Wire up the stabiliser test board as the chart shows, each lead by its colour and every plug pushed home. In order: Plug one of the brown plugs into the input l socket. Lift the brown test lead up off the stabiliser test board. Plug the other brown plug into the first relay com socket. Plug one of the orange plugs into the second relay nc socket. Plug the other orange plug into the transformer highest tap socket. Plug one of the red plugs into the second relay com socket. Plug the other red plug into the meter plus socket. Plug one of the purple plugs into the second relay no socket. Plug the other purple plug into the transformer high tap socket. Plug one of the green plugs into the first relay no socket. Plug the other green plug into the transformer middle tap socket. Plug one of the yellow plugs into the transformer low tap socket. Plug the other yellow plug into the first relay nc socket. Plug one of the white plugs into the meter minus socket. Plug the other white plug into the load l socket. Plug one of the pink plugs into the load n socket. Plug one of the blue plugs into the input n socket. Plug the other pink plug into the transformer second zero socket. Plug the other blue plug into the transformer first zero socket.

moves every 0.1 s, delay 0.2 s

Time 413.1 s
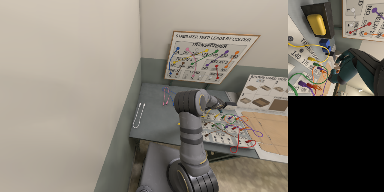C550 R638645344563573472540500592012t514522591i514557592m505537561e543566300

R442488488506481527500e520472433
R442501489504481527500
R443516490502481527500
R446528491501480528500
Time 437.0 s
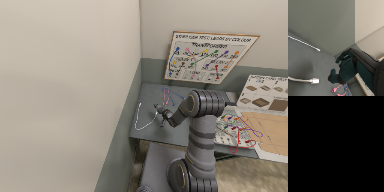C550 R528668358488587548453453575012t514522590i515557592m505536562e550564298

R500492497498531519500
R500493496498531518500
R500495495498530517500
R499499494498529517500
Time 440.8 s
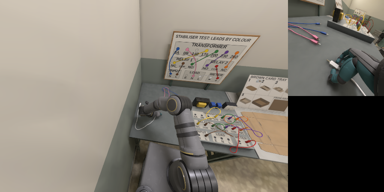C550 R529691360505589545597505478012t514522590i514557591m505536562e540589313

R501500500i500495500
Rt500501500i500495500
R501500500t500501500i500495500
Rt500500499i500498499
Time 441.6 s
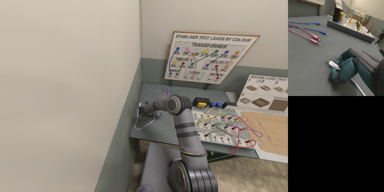C550 R529691360505589545597505478003t515527590i515549591m506536561e540589313

hold
Rm500500497
hold
R501492500
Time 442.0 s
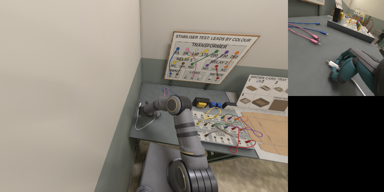C550 R529691360505589545597505478002t515527590i516548591m506536557e540589314

R501478499m500500498
R504460498498497501500t501506498i501494498m500500498
R510445497494493501500
R516436496491488501500t501506497m500501498
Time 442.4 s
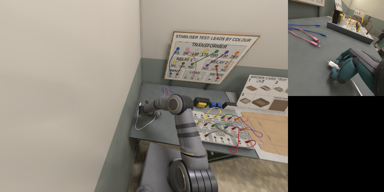C550 R529687360505589545597505478002t515528590i516548591m506536555e541587313

R520432494488485501500t501508496i501493496
R528435491486482501500t501509495i501492495m500501499
R540442486484480500500t501510495i501490494
R553453481483478499500t502511495i501490494
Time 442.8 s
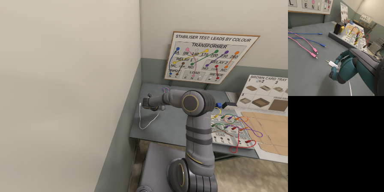C550 R534664358498594535600505492002t515528590i517548592m506537553e549569303

R563466477482477497500t502512494i501489493
R568479475482476496500i499489493
R570489474481475494500
R571495474481474493500
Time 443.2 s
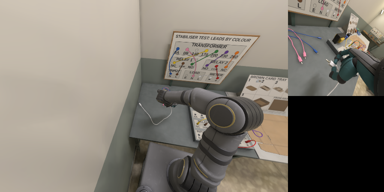C550 R553648350493599513598505519002t515528590i517547592m506538553e557554283

R571498473481473491500
R570500473482472489500
R569500472483472488500
R569501472484472486500
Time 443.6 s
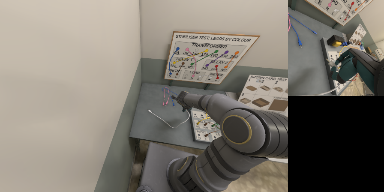C550 R579646340502599489587504549002t515528591i515547591m506538553e558549270

R569501472485472485500
R569501471486473483500
R569500471488473482500
R567500471490474482500e516502492
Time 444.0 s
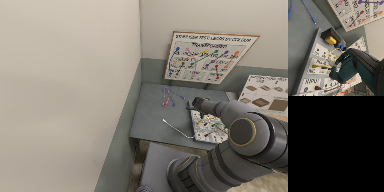C550 R605647330526593474565503576002t516528591i515547591m506538553e559548266

R565501472492475483500e522504489
R563502472494477484500e529506485
R562503472496478485500e536510480
R562505472497478485500e544515471
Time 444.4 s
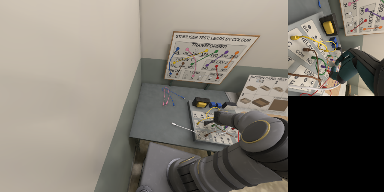C550 R630647319553581476538502592001t516528591i515547591m506538553e565548263

R564509472498479484500e552524460
R564515472499480484500e556536451
R558526475500482485500
R548537479500484487500
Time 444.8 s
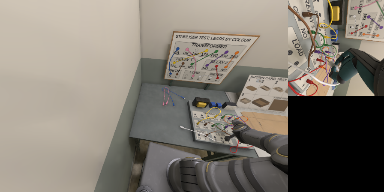C550 R654649309572569490513501599001t516528591i515547591m506538553e580554253

R534543485500489491500
R522542491500493495500
R511535497
R505526500
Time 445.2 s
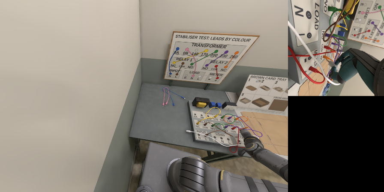C550 R671662302581559503496500600001t516528591i515547591m506538553e597571238

R501515501t500510495i502491495
Rt500506497i501494497
hold
hold
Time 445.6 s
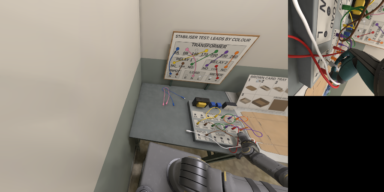C550 R673670301582558505494500600001t516528591i516547592m506538553e603581236

hold
hold
hold
hold
